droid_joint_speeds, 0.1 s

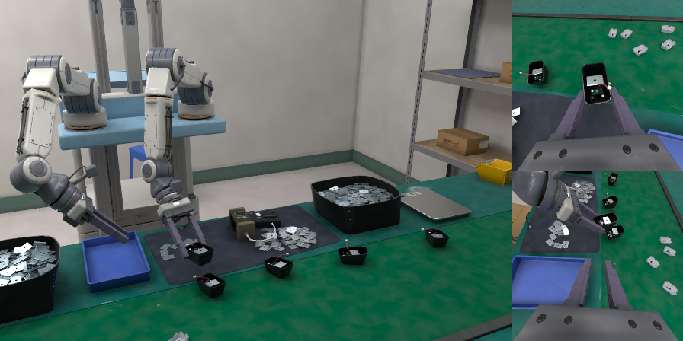R joints 15 64 70 48 67 49, 817 -157 158, 4 70 -72, 100 -5 1, 25. L joints -31 63 99 63 -37 158, 825 14 84, 71 20 -67, 27 -96 0, 46. Torso joints 749. Camera 1831 -245 674, -86 37 -34, 39 92 0

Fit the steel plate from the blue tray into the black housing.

[0.10, 0.02, -0.07, 0.02, 0.13, 0.00, 0.69, 0.43, 0.09, -0.21, -0.36, 0.19, -0.05, 0.53, 0.000]
